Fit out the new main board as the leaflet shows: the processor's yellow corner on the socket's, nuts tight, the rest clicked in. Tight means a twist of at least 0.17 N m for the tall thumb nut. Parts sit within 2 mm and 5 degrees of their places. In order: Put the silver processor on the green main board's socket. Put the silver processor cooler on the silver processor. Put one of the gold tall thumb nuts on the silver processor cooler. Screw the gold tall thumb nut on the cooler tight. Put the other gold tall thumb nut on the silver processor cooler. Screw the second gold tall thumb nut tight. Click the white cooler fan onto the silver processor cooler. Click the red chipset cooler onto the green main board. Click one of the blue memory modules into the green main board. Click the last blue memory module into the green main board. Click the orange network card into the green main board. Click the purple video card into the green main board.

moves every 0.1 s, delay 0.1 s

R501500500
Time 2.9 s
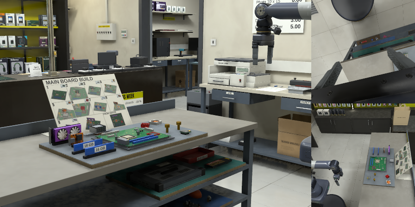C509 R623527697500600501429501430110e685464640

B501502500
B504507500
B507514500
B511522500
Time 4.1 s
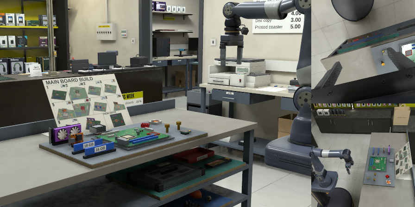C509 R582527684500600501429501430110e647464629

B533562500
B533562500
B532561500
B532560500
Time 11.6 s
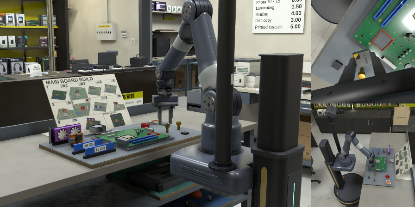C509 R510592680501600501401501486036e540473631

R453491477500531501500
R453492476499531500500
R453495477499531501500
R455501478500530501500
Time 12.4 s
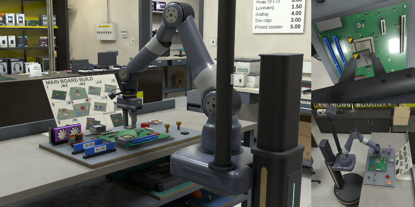C509 R473594662500600501426500568036e522478626

R502508501
R502502500500500500500
hold
R501499500
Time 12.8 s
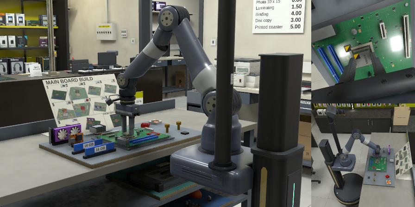C509 R472599661500600501429499571036e519480627

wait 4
R501499501
hold
hold
hold
R501500499
R500501499
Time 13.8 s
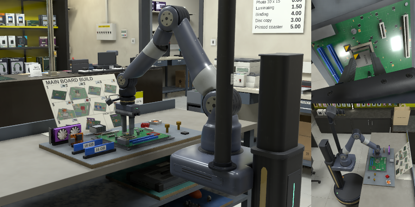C509 R472599661500600501429499571036e519480627

R500502499
R501504500
R501505500
R501504500
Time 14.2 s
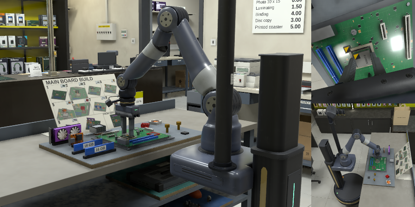C509 R471600661500600501429500571036e519480628

hold
R501500500
hold
hold
R501500500
R501501500
hold
hold
R501499500
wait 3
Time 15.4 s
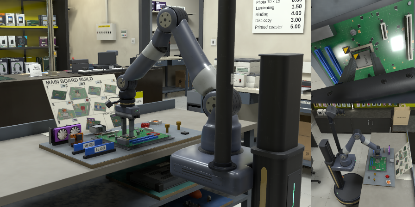C509 R471601661500600501429499571036e518481628

R501500500500500500510
hold
hold
hold
R501498500
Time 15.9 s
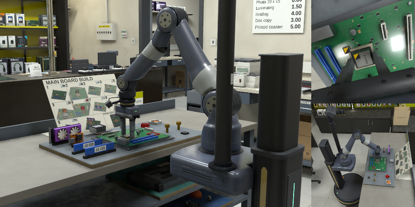C509 R471601661500600501429500571046e518481628

R501493500
R500486500500498500500
R497476502500493500500
R491472508500485500523
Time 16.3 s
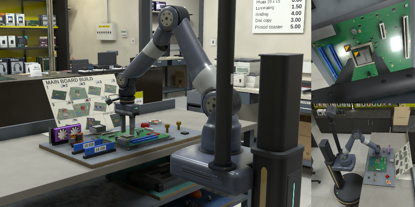C509 R471597662500600501428500569046e519480627

R480479518500474500500
R472489525500467500500
R468495528499464500500
R468498528500463500500
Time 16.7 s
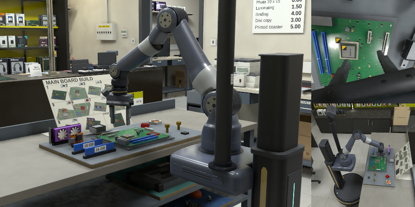C509 R461589670500600501406500534069e518481629

R468499528500463501500
R468499527500463501500
R468499528500463500500
R470500527500465500500
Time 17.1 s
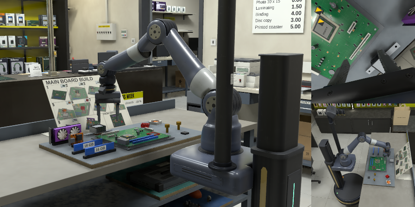C509 R447588682500600500402500479069e509492636

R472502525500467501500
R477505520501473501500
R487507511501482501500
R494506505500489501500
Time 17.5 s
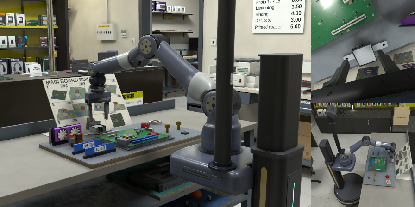C509 R435590692500600500421501439069e500506643

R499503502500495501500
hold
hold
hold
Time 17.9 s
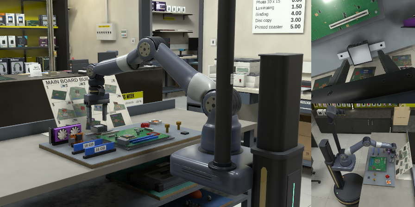C509 R434592693500600500426500433069e499508644

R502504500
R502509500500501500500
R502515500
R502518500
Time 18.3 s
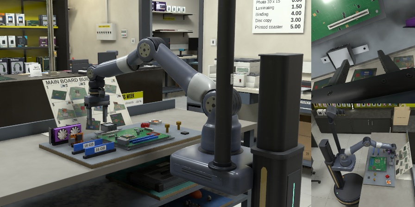C509 R434595693500600500425500434069e499509645

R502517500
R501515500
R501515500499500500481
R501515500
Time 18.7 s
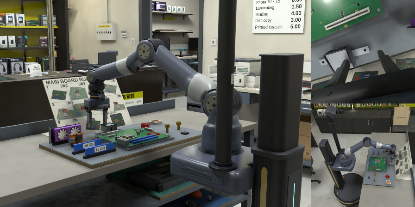C509 R435597693501600502425502434069e498511645

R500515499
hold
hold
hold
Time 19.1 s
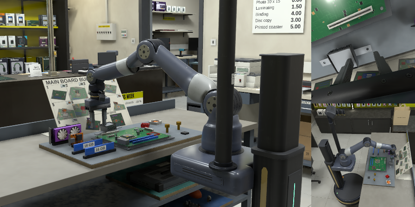C509 R436597694502600503425504434051e498511645

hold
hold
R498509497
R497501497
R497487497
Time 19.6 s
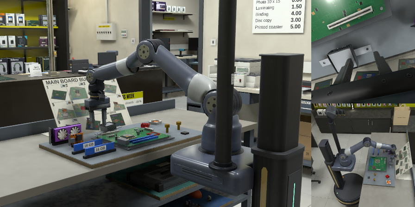C509 R436597694503600503425504434051e497511645

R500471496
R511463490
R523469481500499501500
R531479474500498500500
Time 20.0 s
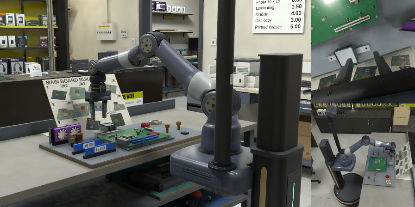C509 R438586690500600501425501434050e501504643

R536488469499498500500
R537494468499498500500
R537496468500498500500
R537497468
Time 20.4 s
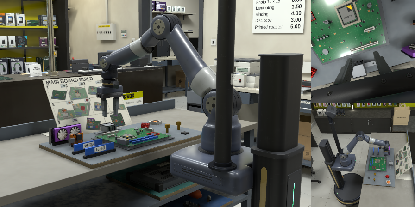C509 R453582677500600500427500431050e512487634

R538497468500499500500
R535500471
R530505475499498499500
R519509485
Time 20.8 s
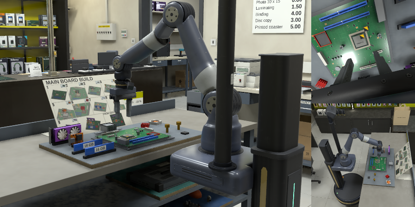C509 R468582664500600501428500430050e524476624

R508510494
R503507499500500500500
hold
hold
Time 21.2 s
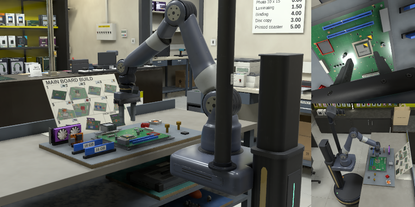C509 R472585661500600500429500429050e526475623

hold
R498495503500500500519
R494491509
R487493521500501500500
R480498532500502500500
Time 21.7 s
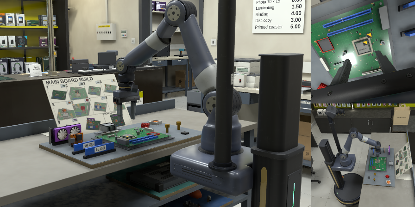C509 R470583663500600500429500429065e525475623

R475503540
R473506543500501500500
R472507543500502501500
R472508542
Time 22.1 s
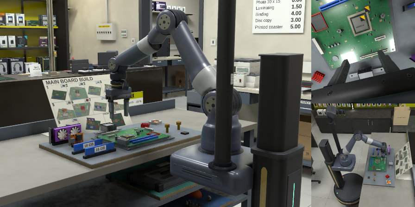C509 R460584679501600500428501431069e516484634

R474510541501502500500
R478511536
R486511523
R493511512500501501500
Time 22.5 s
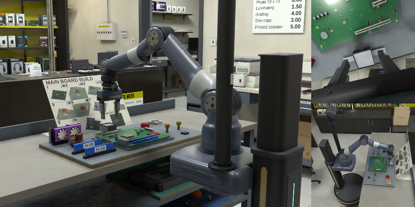C509 R448588697501600500426501433069e507500645

R498506504
hold
hold
hold
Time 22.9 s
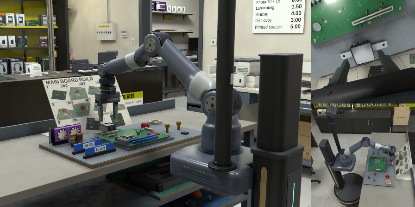C509 R446592700500600500425500433069e505504648

hold
hold
R500499499
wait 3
R502504500
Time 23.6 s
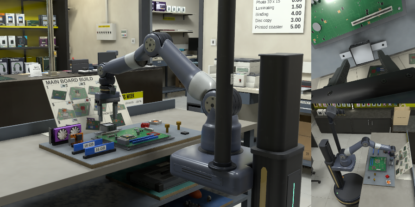C509 R446591700500600500425500433069e505504648

R502510500
R502516500
R502519500
R501517500
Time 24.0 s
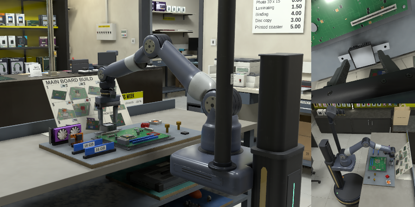C509 R446597700500600500425500433069e504506648

R501512500
R501505500
hold
hold
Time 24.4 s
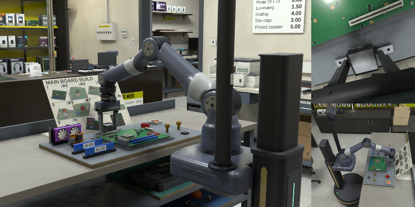C509 R446601700500600500425500433069e503508649

R501499499500500500481
hold
hold
hold
hold
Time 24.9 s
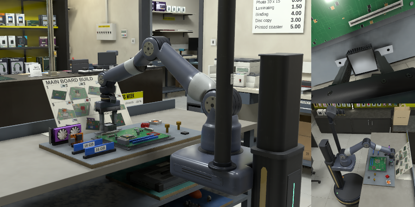C509 R446601700500600500425500433055e503508649

R501499500500500500493
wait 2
R501494500
R502487499
R506478491
R513473481501499501500
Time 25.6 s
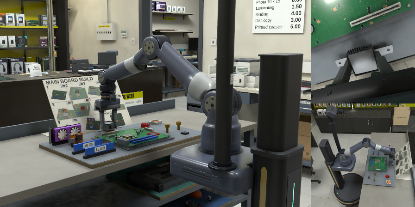C509 R446598700500600500425500433055e504507649

R520476471500498500500
R525482464
R526487460500499500500
R527489458500498500500
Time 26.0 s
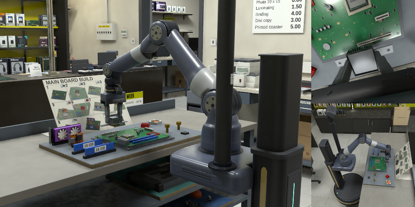C509 R455590686500600501427500432055e511493640

R527490459
R527491460500499500500
R525495463500498500500
R522500468
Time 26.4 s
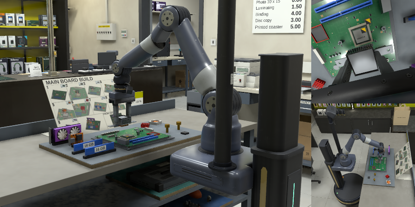C509 R467586668500600501428501430055e520480628

R514505480
R506508492
R502506498
hold
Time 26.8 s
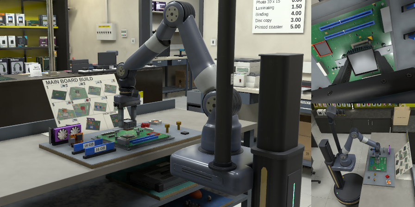C509 R472589661500600501429501429055e524476624

R501499500
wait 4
R501499501
hold
hold
hold
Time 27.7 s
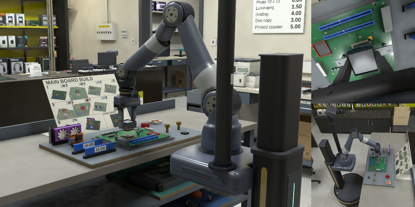C509 R471590661500600501429501429055e524476624

R501499499
R502500499
R502503499
R501506500
R501507500
R501507500
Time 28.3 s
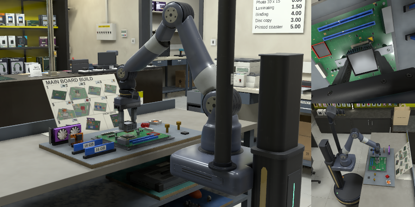C509 R472591661500600501429501429055e523477625

R501508500
R501507500
R501504500
hold
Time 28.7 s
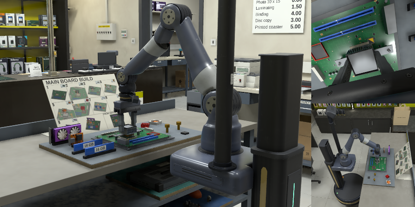C509 R472595661500600501429501429055e521478626

hold
R501500500500500500510
hold
hold
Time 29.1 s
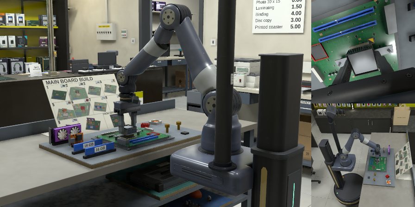C509 R472595661500600501429500429059e521478626

hold
R501498499
R501492499
R501484500
R501472501500499500500
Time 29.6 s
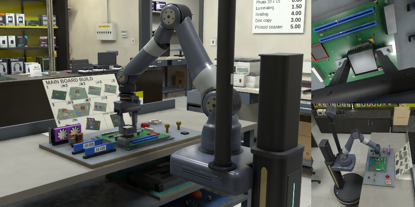C509 R472594661500600501429500429065e522478626

R504463503500498500473
R518471514500494500500
R532487527500489500500
R539499534500487500500
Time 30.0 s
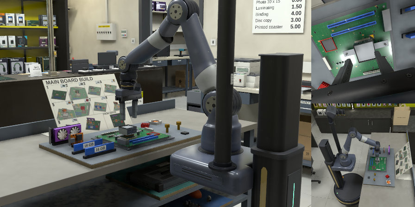C509 R475582664500600501432501426051e529474622

R540505535500487500500
R540508535500487500500
R541508534500487500500
R540508533500487500500
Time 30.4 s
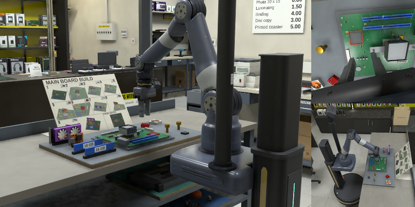C509 R492583679500600500448500414038e535473628

R540509534501487499500
R537511532501488499500
R532512527501489500500
R522512518500492500500
